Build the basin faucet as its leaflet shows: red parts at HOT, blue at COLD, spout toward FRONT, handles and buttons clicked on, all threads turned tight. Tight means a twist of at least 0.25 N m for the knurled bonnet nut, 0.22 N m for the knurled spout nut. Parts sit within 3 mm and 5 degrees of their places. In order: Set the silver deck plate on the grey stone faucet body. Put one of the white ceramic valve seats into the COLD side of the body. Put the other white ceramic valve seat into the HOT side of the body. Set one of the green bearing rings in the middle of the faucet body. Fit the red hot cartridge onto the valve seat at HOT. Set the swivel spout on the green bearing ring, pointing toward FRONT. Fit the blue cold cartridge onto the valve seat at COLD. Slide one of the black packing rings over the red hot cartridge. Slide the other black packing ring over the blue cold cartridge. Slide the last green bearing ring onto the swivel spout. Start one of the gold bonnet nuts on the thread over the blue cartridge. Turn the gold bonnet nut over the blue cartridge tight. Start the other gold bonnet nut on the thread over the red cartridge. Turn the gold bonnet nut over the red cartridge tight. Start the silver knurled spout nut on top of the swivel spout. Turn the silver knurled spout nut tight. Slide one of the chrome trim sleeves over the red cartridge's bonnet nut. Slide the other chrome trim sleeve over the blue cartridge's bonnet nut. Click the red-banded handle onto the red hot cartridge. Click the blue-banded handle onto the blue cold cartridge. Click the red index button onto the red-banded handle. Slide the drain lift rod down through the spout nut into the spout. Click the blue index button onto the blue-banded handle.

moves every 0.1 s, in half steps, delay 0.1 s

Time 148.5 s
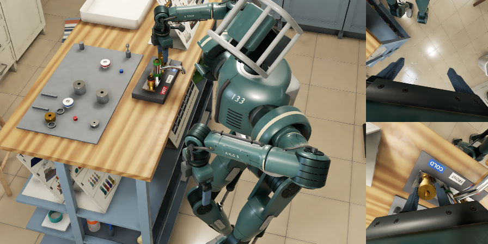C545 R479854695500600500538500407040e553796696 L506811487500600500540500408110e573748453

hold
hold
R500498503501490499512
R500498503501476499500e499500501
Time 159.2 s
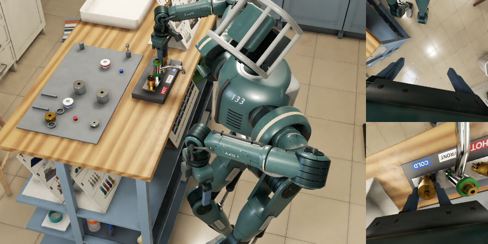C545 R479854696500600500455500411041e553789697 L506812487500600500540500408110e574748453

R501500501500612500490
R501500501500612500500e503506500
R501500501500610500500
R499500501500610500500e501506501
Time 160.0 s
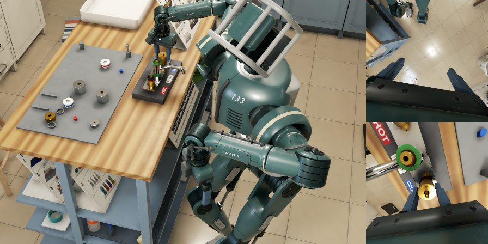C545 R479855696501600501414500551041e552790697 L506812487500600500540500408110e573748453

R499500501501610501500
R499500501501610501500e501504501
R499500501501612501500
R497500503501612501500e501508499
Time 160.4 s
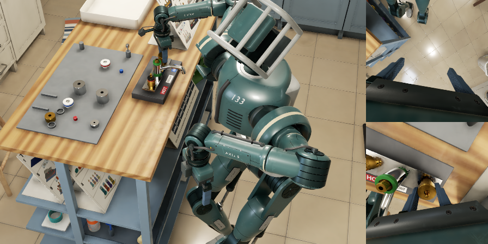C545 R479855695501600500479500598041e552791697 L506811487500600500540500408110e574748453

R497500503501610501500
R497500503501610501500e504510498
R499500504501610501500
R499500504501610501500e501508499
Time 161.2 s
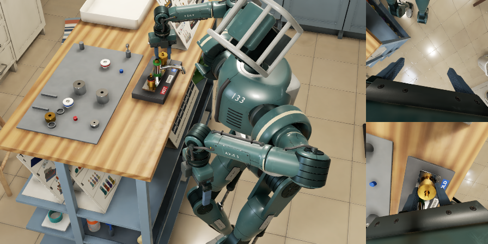C545 R479855695500600500599500513041e553794696 L506812487500600500540500408110e573747453

R499500504503574500500e500506500
R499500501500554500500
R499500499499536501500
R497500500499524501500
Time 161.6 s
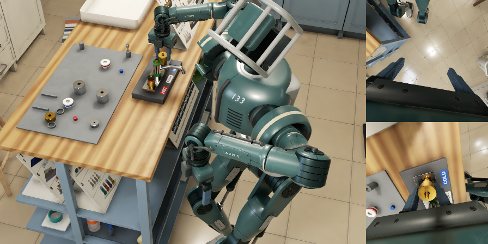C545 R479855696501600501592500460040e553795696 L506811487500600500540500408110e573748453

R499500501500518500500
R497500500501512501500
hold
hold
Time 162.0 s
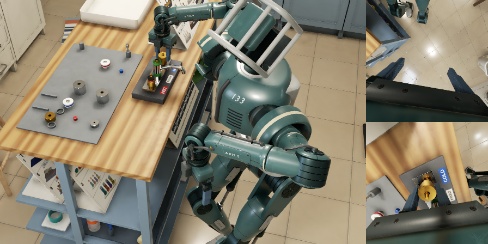C545 R479855696501600501587500451040e553795696 L506811487500600500540500408110e573748453

R497500500499506501510
hold
hold
hold
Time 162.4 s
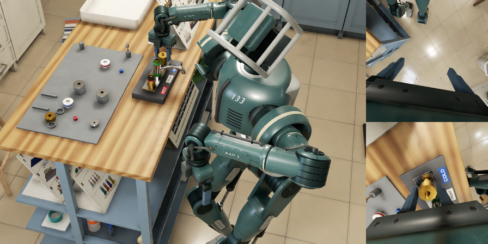C545 R479855696500600501586500450050e553795696 L506811487500600500540500408110e573748453

hold
hold
R501476499e503508500 Le503510503
R499452499e500506500
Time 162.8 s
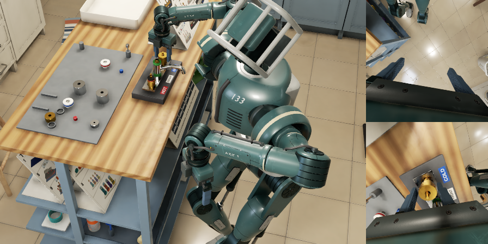C545 R479854696500600500586500449050e553795696 L506811487500600500540500408110e573748453

R488440495500496500500 Le501504501
R470444488500490500507e465486511
R437464477500484500500e431484518
R407484468500480500500e405488520
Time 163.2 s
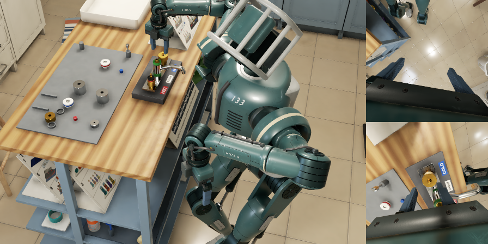C545 R474842694500600501588501453054e550795697 L506811487500600500540500408110e574749453

R394498464500480500500e390492515
R394502464500480500500e388498505
R395500463500480500500
R395500463500480500500
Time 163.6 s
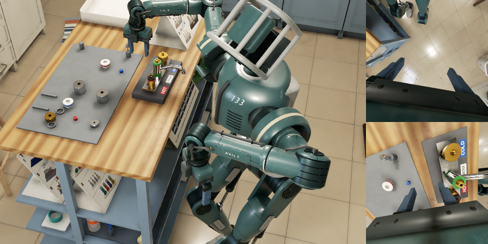C545 R452842687500600500594500467057e527793700 L506811487500600500540500408110e574749453

R395502463500480500500
R395502463501480501500
R394500464500480503500
R394500464500480503500
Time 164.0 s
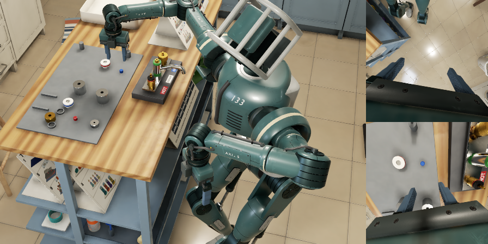C545 R429842679501600501598499481057e503792696 L506811487500600500540500408110e574749453

R394500464499480501500
R397500464500480500500
R398500466501480501500e408494428 Le500500500
R403502467500480503500
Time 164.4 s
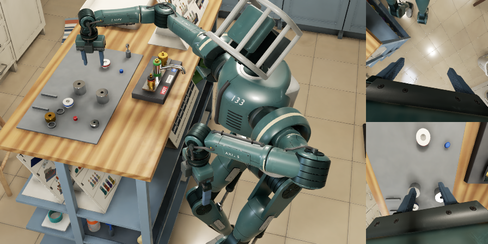C545 R406842671501600500600499496057e481792685 L506811487500600500540500408110e574749453

R423506475500484503500
R449514485501488501500
R474510495
R492504500
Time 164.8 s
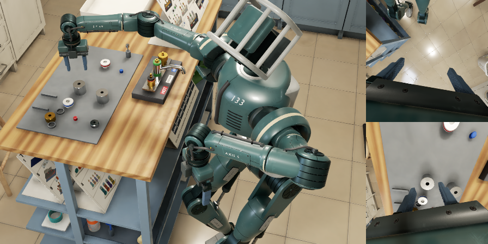C545 R392844666501600500600499507057e466791669 L506811487500600500540500408110e574749453

hold
hold
B501500501
B506502511
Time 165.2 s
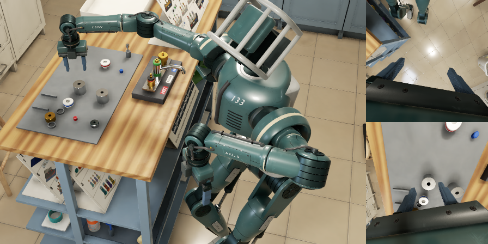C545 R391844667500600500600500507057e465791668 L506811487500600500540500408110e574749453

B515507529
B524511545
B528513553
B527512550
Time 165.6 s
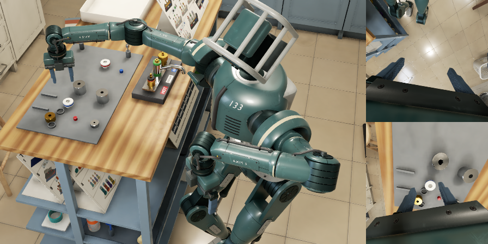C545 R378844644500600500599500517057e454791656 L510811476500600500549500413110e579749450

B520509538
B510504519
hold
R500500506499500501500
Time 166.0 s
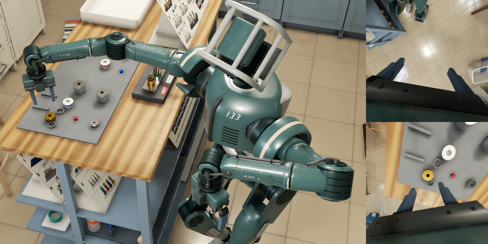C545 R367844619500600501597499526057e439791636 L514812465500600500557500418110e587749445

hold
R500500497
hold
hold
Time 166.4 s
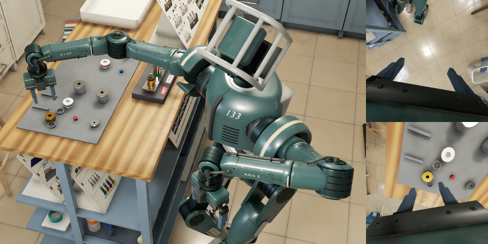C545 R367844621500600500597500526057e440791637 L514811466500600500556500417110e586749446

R501502501500492500500
R501504501500482500500
R501510501500474500500
R500518503500468500500
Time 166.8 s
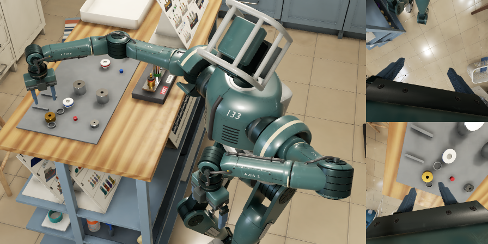C545 R367845621500600500594500534057e440792637 L514811466500600500556500417110e586749445

R500520503500464500500
R501516501500464500500
R500510500500464500500
R500506500500462500500
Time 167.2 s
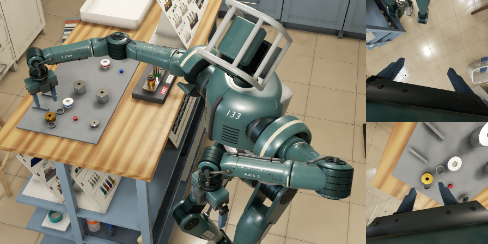C545 R367848621500600500582500558057e440793637 L514811466500600500556500417110e586749445

R500504500500462500500
R500504500500464500500
R500504500500464500500
R500504500500464500500
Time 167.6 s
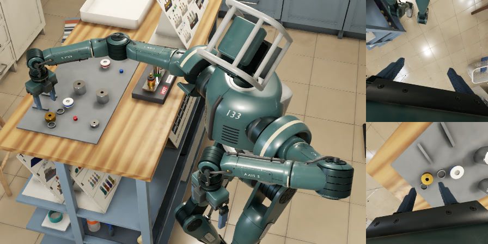C545 R367849621500600500562500578057e440794637 L514811466500600500556500417110e586749445

R500504500500464500500
R500504500499464501500
R500506500499464501500
R500506500500464500500
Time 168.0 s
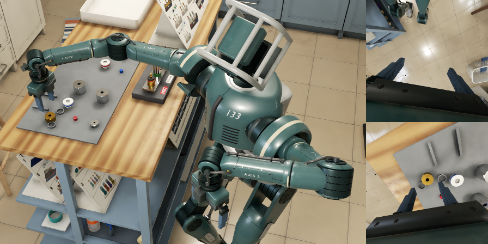C545 R367850621500600500538500592057e440794637 L514811466500600500556500417110e586749445

R500506500500464500500
R500506500501464501500
R500504500501464501500
R500504500500464500500
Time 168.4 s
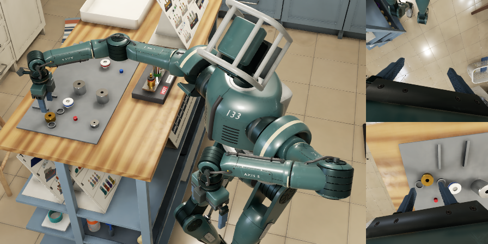C545 R367852621500600500512500599057e440794638 L514811466500600500556500417110e586749445

R500506500500464500500
R500506500500464500500
R500506500500464500500
R500506500500464500500
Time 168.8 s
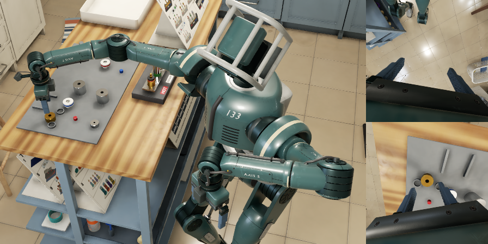C545 R367853621500600500484500599057e440795638 L514811466500600500556500417110e586749445

R500506500500464500500
R500506500500464500500
R500506500500464500500
R500506500500464500500
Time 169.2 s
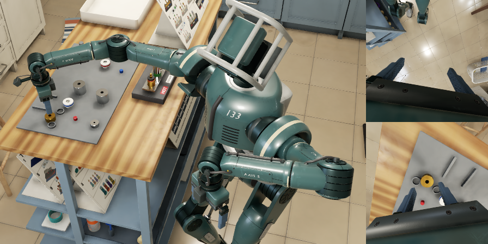C545 R367854621500600500458500591057e440795637 L514811466500600500556500417110e586749445

R500506500500464500500
R500506500500464500500
R500506500500464500500
R500508500500464500500
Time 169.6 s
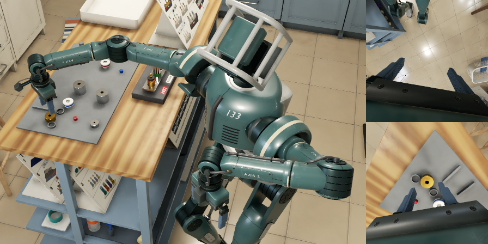C545 R367855621500600500435500576057e440796637 L514811466500600500556500417110e586749445

R500508500500464500500
R500508500500462500500
R500508500500462500500
R500508500500464500500
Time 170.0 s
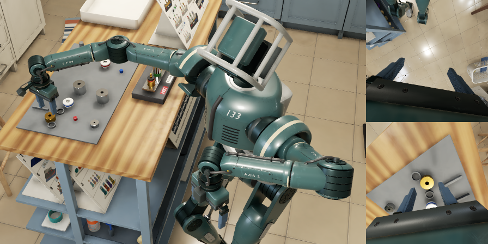C545 R367857621500600500416500555057e440797637 L514811466500600500556500417110e586749445

R500506500500466500500
R500506500500468500500
R500506500500474500500
R500504500500480500500
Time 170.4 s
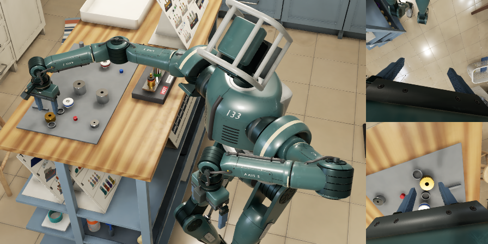C545 R367858621500600500405500532057e440797637 L514811466500600500556500417110e586749445

hold
R500500500500496500500
hold
hold
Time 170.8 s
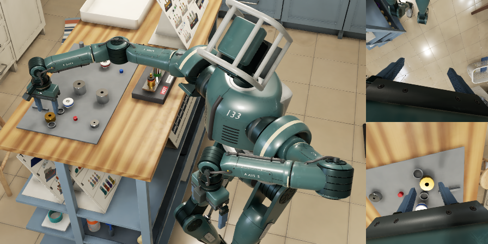C545 R367859621500600500403500525057e440798637 L514811466500600500556500417110e586749445

R500516500
R500532500500502500500
R500536500
R500532500
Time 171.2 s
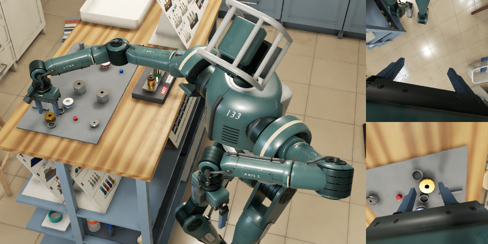C545 R367863621500600500403500526057e440799636 L514811466500600500556500417110e586749445

R500528500
R500524500499500501477
R500516500
R500506500
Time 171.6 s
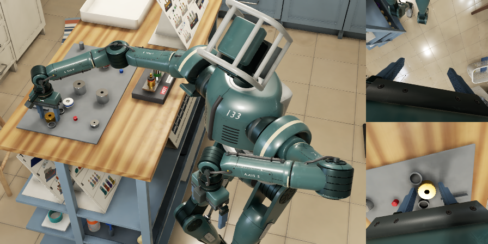C545 R367869621500600500403500526052e440801635 L514811466500600500556500417110e586749445

hold
hold
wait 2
R506478500500498500490
R518454501500494500500e513472534
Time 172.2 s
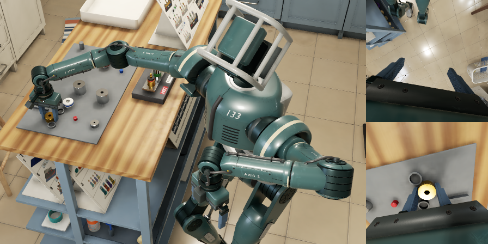C545 R367869621500600500403500526041e440802635 L514811466500600500556500417110e586749445

R548444504500490500500
R577448506501486499500
R595454506501484499500
R599456505499482499500
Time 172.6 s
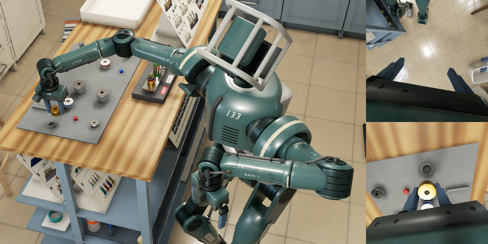C545 R377859622499600501402499519041e446796648 L514811466500600500556500417110e586749445

R602456505499482499500
R601456506500484497500
R602456508501484499500
R601458506500484500500
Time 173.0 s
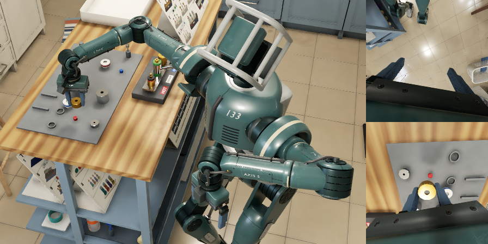C545 R399850623499600500400499506041e461792664 L514811466500600500556500417110e586749445

R602458505500484497500
R602456505500484497500
R599458505500484497500e568502536
R596460505500484497500
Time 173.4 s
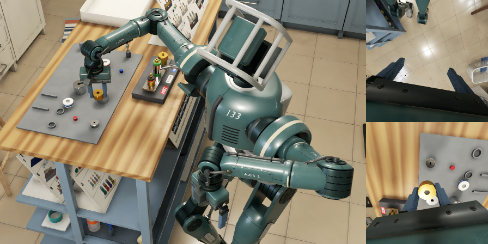C545 R421841624499600501400499494041e476791673 L514811466500600500556500417110e586749445

R579474506500486497500
R557490504500488500500
R530498500
hold
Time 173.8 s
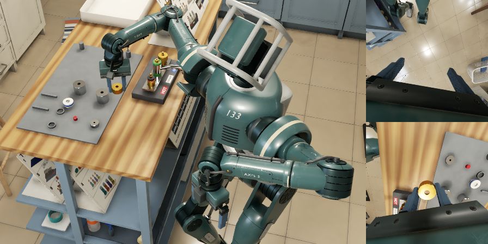C545 R438835624499600500401499484041e488791678 L514811466500600500556500417110e586749445

hold
hold
B500500499
B500500492
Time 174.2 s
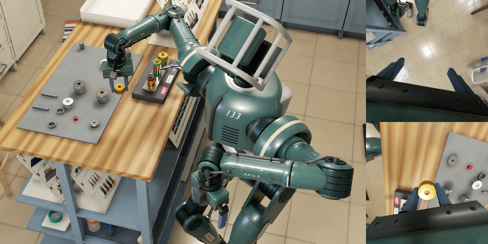C545 R439836624500600500401500483041e489791678 L514811466500600500556500417110e586749445

B500500477
B499500460
B499500446
B500500437
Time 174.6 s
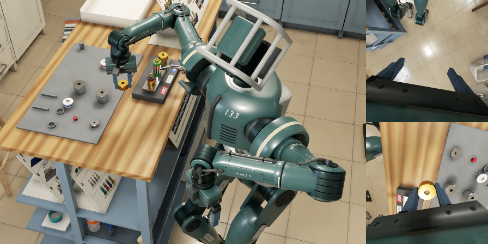C545 R443835631500600501401500490041e497791682 L508811469500600500551500414110e579749444

B500500433
B500500436
B500500443
B500501455
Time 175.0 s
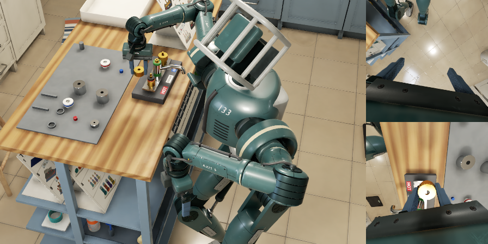C545 R459836651500600500400500509041e521791691 L490811479500600500533500406110e555749441

B499501470
B500500487
hold
hold
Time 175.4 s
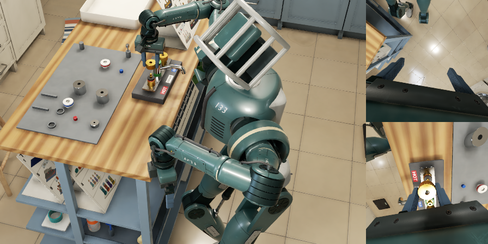C545 R468835660499600500402499519041e534791693 L483811485500600500524500403110e544749441

hold
hold
hold
hold
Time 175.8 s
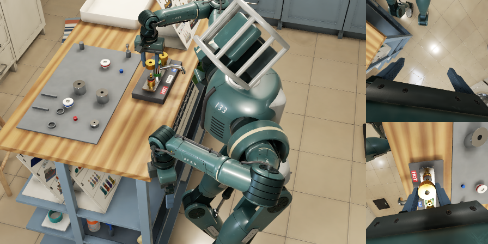C545 R468835660500600501402500518041e533791693 L483811485500600500524500403110e544749441

R500514500
R499528501
R499536501
R499536501
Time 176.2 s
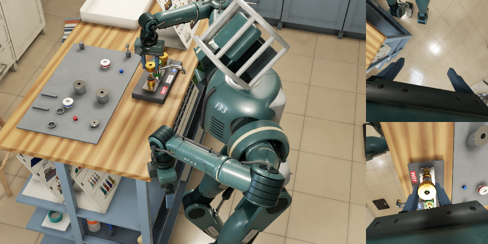C545 R467839660500600500402500518041e534791693 L483811485500600500524500403110e544749441

R500534500
R500534500
R500534500
R500534500
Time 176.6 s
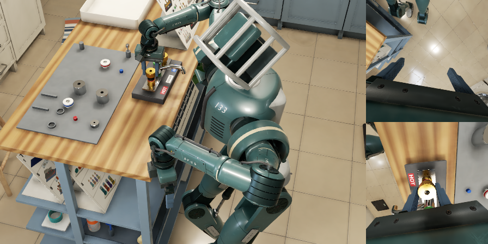C545 R467847660500600500402500518041e534790693 L483811485500600500524500403110e544749441

R500528500
R500520500
R500510500
hold
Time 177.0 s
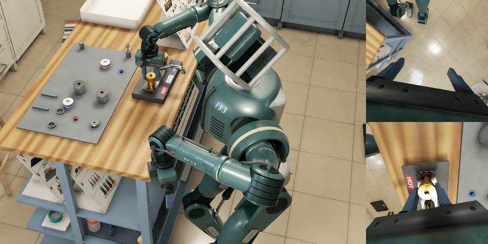C545 R467853660500600500402500518041e533789693 L483811485500600500524500403110e544749441

R500502500
hold
R500502500500506500500e500508500
R500502500497546500500e503508500
R500502500497588500500
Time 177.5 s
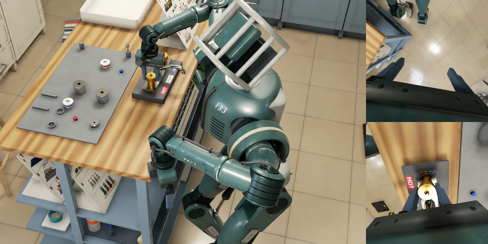C545 R467853660500600500403500524041e533790693 L483812485500600500524500403110e544749441

R500502500500606500500
R500502500500610500500e501506501
R500502500499612499500
R500502500499612499500
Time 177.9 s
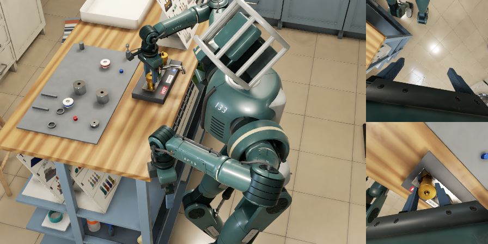C545 R467853660500600500448500585041e534790693 L483811485500600500524500403110e544749441

R500502500499612499500
R500502500499612499500e501504501
R500502500497612500500
R500502500497612500500
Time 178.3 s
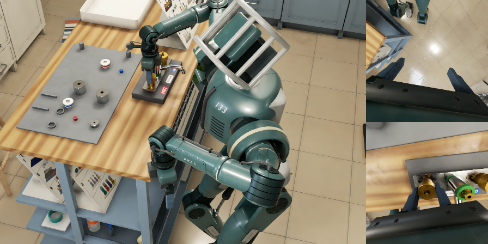C545 R467853660500600500528500596041e534790693 L483812485500600500524500403110e544749441

R500502500497612500500e500506500
R500502500497612500500
R500502500499612501500
R500502500499612501500
